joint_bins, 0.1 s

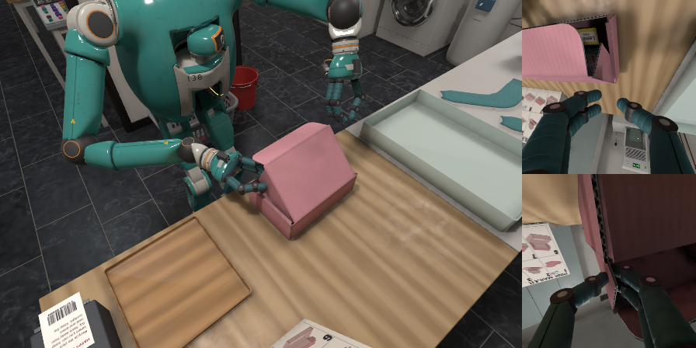R joints 32 41 -44 110 -46 -35 2, 571 -112 918, 94 33 1, -33 94 8, 0, tips 0 -8 144, 12 5 147, -12 7 147. L joints 75 53 -42 99 67 -82 -42, 591 142 1010, 44 -24 -86, 17 97 -18, 21, tips 0 20 145, 12 -18 147, -12 -18 147. Torso joints 465. Base. Camera 932 -398 1480, -52 40 -75, 63 78 -2

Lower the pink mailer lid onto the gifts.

128 128 128 128 128 128 128 0 128 128 128 128 128 128 128 128 128 140 110 122 101 129 121 130 43 128 128 128 128 128 128 128 128 128 128 128 128 128
